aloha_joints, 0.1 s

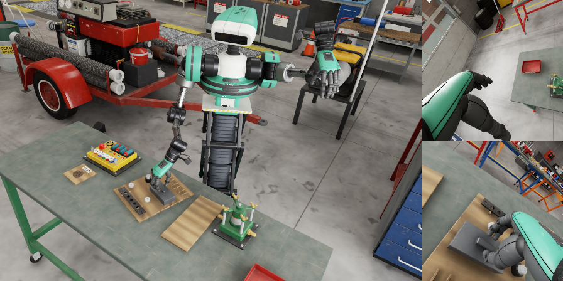R joints 12 13 -9 91 -17 -80 58, 500 -313 69, 0 -1 -100, 64 -77 0, 28, tips 15 25 125, 24 69 126, 6 68 126, -10 41 66, -21 39 59. L joints 106 39 -51 71 61 -108 27, 538 288 643, 0 0 -100, -99 -12 0, 96, tips 15 12 123, 21 -106 124, 4 -106 125, -13 -107 122, -28 -104 102. Torso joints 443. Base. Camera 1637 -149 1103, -83 4 -55, 0 100 7
[1.842, 0.681, -0.897, 1.236, 1.071, -1.892, 0.470, 1.00, 0.015, 0.012, 0.123, 0.021, -0.106, 0.124, 0.004, -0.106, 0.125, -0.013, -0.107, 0.122, -0.028, -0.104, 0.102, 0.201, 0.232, -0.150, 1.584, -0.295, -1.400, 1.021, 0.29, 0.015, 0.025, 0.125, 0.024, 0.069, 0.126, 0.006, 0.068, 0.126, -0.010, 0.041, 0.066, -0.021, 0.039, 0.059, 0.443, 0.000, 0.000, 0.000]

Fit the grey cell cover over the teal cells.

[1.842, 0.681, -0.897, 1.236, 1.071, -1.892, 0.470, 1.00, 0.015, 0.012, 0.123, 0.021, -0.106, 0.124, 0.004, -0.106, 0.125, -0.013, -0.107, 0.122, -0.028, -0.104, 0.102, 0.194, 0.228, -0.153, 1.558, -0.303, -1.371, 1.036, 0.21, 0.015, 0.030, 0.125, 0.024, 0.063, 0.126, 0.006, 0.063, 0.126, -0.010, 0.041, 0.066, -0.021, 0.039, 0.059, 0.443, 0.000, 0.000, 0.000]
